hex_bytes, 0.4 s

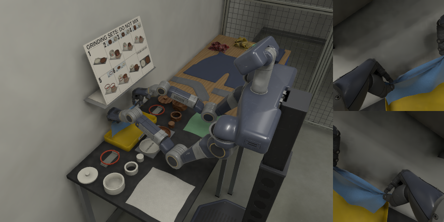R -192 1033 1360, -40 92 4, -80 -37 48, 0, tips 14 32 125, 18 46 124, 6 45 63, -10 43 55, -22 42 51. L -286 1033 1203, -22 91 34, 80 37 -47, 0, tips 14 -29 124, 18 -43 123, 7 -45 63, -10 -43 56, -22 -42 51. Base. Camera 1170, 0 63 78, 100 -1 0

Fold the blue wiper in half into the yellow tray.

7E08758CE800800800FFF8007DE8268028268268008007F28008008008008008007E07898C8800800800FFF800800800800800800800800800800800800800800800800800800
